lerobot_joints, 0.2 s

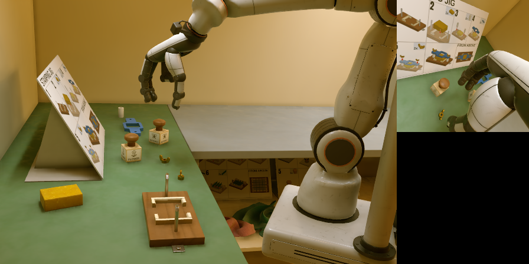R joints -12 -18 118 -40 58 26, 526 48 202, 1 -1 -100, 95 -31 1, 74, tips 22 19 177, 33 114 178, 9 114 178, -14 57 94, -30 55 85. Torso joints 416. Base. Camera 39 1063 467, 33 -89 -30, -93 -37 7
{"j1.pos": -12.3, "j2.pos": -18.1, "j3.pos": 118.1, "j4.pos": -40.0, "j5.pos": 57.6, "j6.pos": 25.7, "grip.pos": 54, "thumb_x.pos": 21.5, "thumb_y.pos": 18.9, "thumb_z.pos": 176.6, "index_x.pos": 33.4, "index_y.pos": 113.7, "index_z.pos": 178.1, "middle_x.pos": 8.9, "middle_y.pos": 113.9, "middle_z.pos": 177.8, "ring_x.pos": -14.0, "ring_y.pos": 57.1, "ring_z.pos": 93.8, "little_x.pos": -30.3, "little_y.pos": 55.3, "little_z.pos": 84.9, "t1.pos": 416.1, "forward.pos": 0.0, "left.pos": 0.0, "turn_left.pos": 0.0}

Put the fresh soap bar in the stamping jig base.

{"j1.pos": -20.7, "j2.pos": -13.7, "j3.pos": 116.4, "j4.pos": -47.5, "j5.pos": 60.8, "j6.pos": 39.2, "grip.pos": 54, "thumb_x.pos": 21.6, "thumb_y.pos": 18.5, "thumb_z.pos": 176.6, "index_x.pos": 33.3, "index_y.pos": 113.9, "index_z.pos": 178.1, "middle_x.pos": 8.8, "middle_y.pos": 113.6, "middle_z.pos": 178.0, "ring_x.pos": -14.0, "ring_y.pos": 57.1, "ring_z.pos": 93.8, "little_x.pos": -30.0, "little_y.pos": 55.3, "little_z.pos": 85.0, "t1.pos": 416.1, "forward.pos": -0.1, "left.pos": 0.1, "turn_left.pos": 0.0}
